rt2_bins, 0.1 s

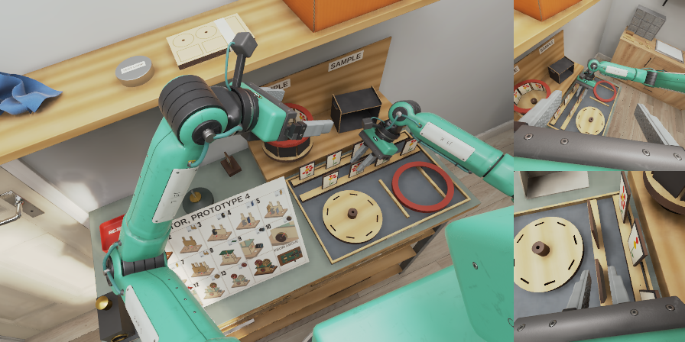R 587 -223 87, -3 60 -80, 100 4 -1, 26. L 471 23 554, 20 -80 -56, -95 -30 9, 110. Base. Camera 112 181 958, 56 -10 -82, -35 -93 -13

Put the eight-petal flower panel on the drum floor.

0 128 128 128 128 128 128 195 128 128 128 128 128 128 0 128 128 128
